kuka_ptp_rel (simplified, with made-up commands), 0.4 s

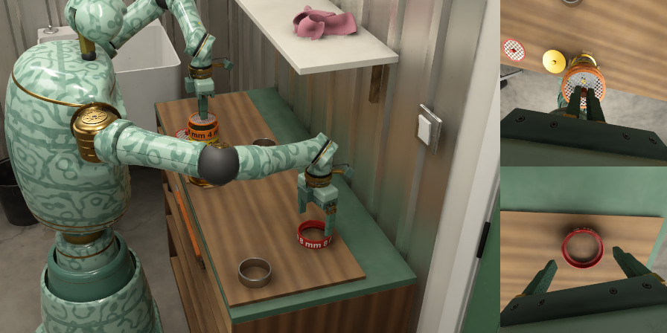R joints 103 45 -107 68 125 -92 34, 597 -367 77, -1 -1 -100, 27 -96 1, 104. L joints 132 13 -104 109 145 -90 116, 388 3 234, 0 0 -100, 2 -100 0, 12. Torso joints 267. Base. Camera 76 -1545 1076, 23 80 -55, 96 -28 0

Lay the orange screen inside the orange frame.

R: PTP_REL {A1 0.01, A2 0.03, A3 0.00, A4 0.05, A5 -0.01, A6 0.01, A7 0.01}
L: PTP_REL {A1 -2.33, A2 -0.51, A3 -1.42, A4 1.41, A5 -4.16, A6 2.69, A7 0.75}
L: GRIP(0.0)
